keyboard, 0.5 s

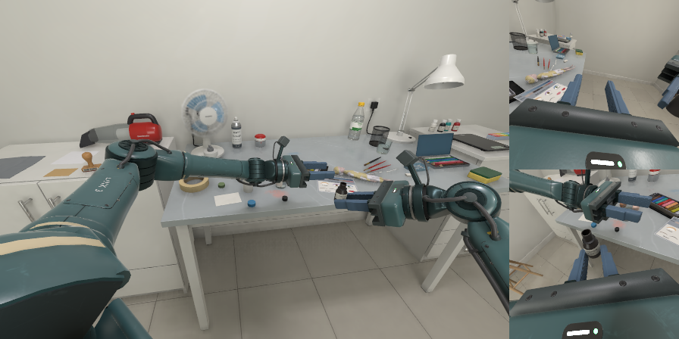R 206 301 393, -68 42 59, 66 1 75, 24. L 208 299 538, 99 4 11, 11 1 -99, 44. Camera 457, 0 48 87, 100 0 0

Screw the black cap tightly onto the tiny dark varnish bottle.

R> a12 f27 w25 e6 x24 L> a14 f24 w49 k6 q20 j18
